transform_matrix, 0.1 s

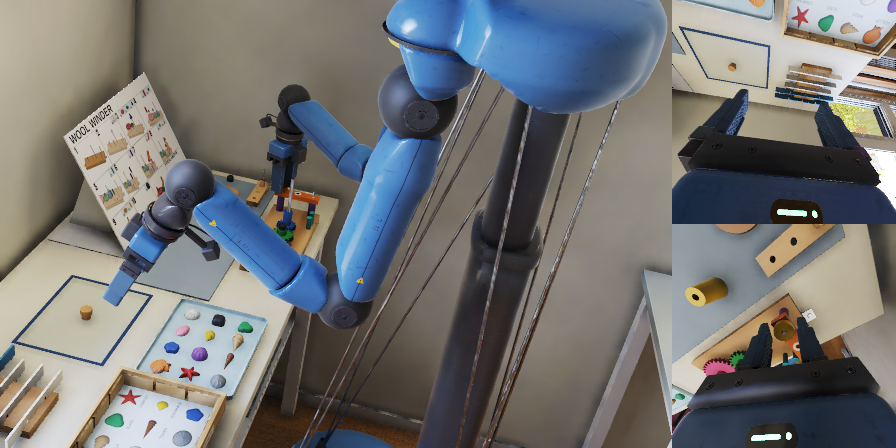R 388 -440 92, 0 0 -100, -40 -92 0, 37. L 482 285 247, 43 0 -90, 0 100 0, 94. Base. Camera 31 1371 1071, 10 -86 -50, -97 -20 15
right matrix: 0.916 -0.401 0.004 0.388 -0.401 -0.916 -0.003 -0.440 0.004 0.001 -1.000 0.092; gripper: 0.037
left matrix: -0.905 0.001 0.426 0.482 0.001 1.000 0.000 0.285 -0.426 0.000 -0.905 0.247; gripper: 0.094
base: 0.000 0.000 0.000

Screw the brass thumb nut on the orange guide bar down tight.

right matrix: 0.923 -0.384 0.004 0.388 -0.384 -0.923 -0.003 -0.440 0.004 0.001 -1.000 0.091
left matrix: -0.905 0.001 0.426 0.482 0.002 1.000 0.000 0.285 -0.426 0.001 -0.905 0.248
